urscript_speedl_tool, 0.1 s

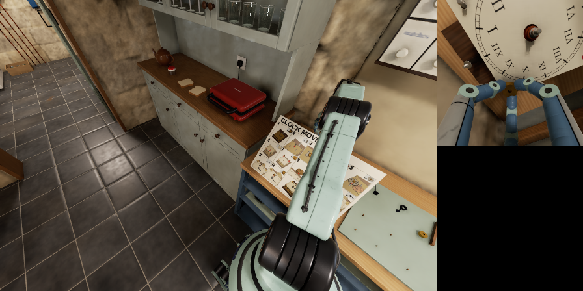R 543 619 641, -1 100 -1, -94 0 34, 18, tips 0 -17 146, 15 7 146, -13 11 146. Base. Camera 1529, 0 75 66, 100 0 0

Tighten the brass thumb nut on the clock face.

speedl(in_tool([0.000, 0.000, 0.000, -0.01, 0.00, 2.08]), a=5)
rq_move(250)
set_thumb([0.000, 0.000, 0.000])
set_index([0.000, 0.000, 0.000])
set_middle([-0.015, -0.001, 0.004])
set_base([0.000, 0.000, 0.00])
